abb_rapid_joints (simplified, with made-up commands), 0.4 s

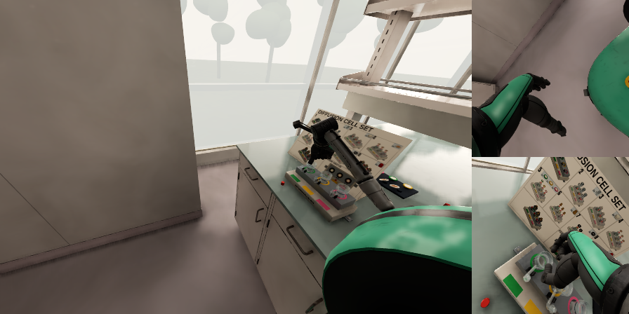R joints 13 57 20 89 21 -94 58, 418 -664 962, 1 0 -100, 20 -98 0, 16, tips 17 26 107, 17 69 108, 7 44 73, -10 41 64, -22 40 57. L joints -25 9 0 60 3 0 -4, 131 312 419, -13 16 -98, -99 7 14, 96, tips 15 12 123, 21 -106 124, 4 -106 125, -13 -107 122, -28 -104 102. Torso joints 268. Base. Head -32 28. Camera 122 -49 1342, 70 -47 -54, -53 -85 5
T_ROB_R: MoveAbsJ [12.8,57.4,20.3,88.8,20.6,-94.4,57.7], v10, fine, tool0;
T_ROB_R: g_MoveTo 15.6;
T_ROB_R: Set_thumb [17.3,25.6,106.6];
T_ROB_R: Set_index [17.0,68.6,107.8];
T_ROB_R: Set_middle [6.6,43.8,73.4];
T_ROB_R: Set_ring [-9.9,41.2,64.2];
T_ROB_R: Set_little [-22.1,40.1,57.4];
T_ROB_L: MoveAbsJ [-24.8,9.5,0.4,59.9,3.4,-0.4,-4.1], v10, fine, tool0;
T_ROB_L: g_MoveTo 96.0;
T_ROB_L: Set_thumb [15.1,12.0,123.1];
T_ROB_L: Set_index [21.1,-105.7,124.2];
T_ROB_L: Set_middle [4.0,-106.2,125.3];
T_ROB_L: Set_ring [-12.5,-106.9,121.5];
T_ROB_L: Set_little [-28.1,-104.4,102.2];
Set_torso [267.8];
Set_base [0.0,0.0,0.0];
Set_head [-32.0,28.1];

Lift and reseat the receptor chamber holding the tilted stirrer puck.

T_ROB_R: MoveAbsJ [14.3,62.4,26.3,81.1,27.3,-89.4,43.2], v200, fine, tool0;
T_ROB_R: g_MoveTo 15.5;
T_ROB_R: Set_thumb [17.7,26.0,106.6];
T_ROB_R: Set_index [17.1,68.5,107.0];
T_ROB_R: Set_middle [6.6,43.9,74.3];
T_ROB_R: Set_ring [-9.9,40.1,66.1];
T_ROB_R: Set_little [-21.3,39.6,59.0];
Set_base [-0.1,0.0,0.0];
